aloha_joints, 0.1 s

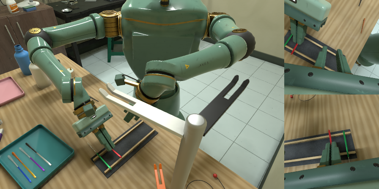R joints 114 53 -104 101 -96 40 -16, 662 -174 39, 45 54 -71, 78 -63 1, 3. L joints 121 0 -99 63 149 -84 148, 576 -115 92, -18 -41 -89, -92 40 0, 25. Torso joints 124. Camera 984 -57 534, -76 -3 -65, -4 100 0
[2.107, -0.003, -1.731, 1.102, 2.607, -1.460, 2.587, 0.22, 1.989, 0.930, -1.811, 1.759, -1.681, 0.693, -0.287, 0.02, 0.124]

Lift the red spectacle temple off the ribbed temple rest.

[2.108, -0.004, -1.731, 1.101, 2.607, -1.460, 2.588, 0.22, 2.032, 1.016, -1.781, 1.859, -1.613, 0.766, -0.397, 0.00, 0.125]
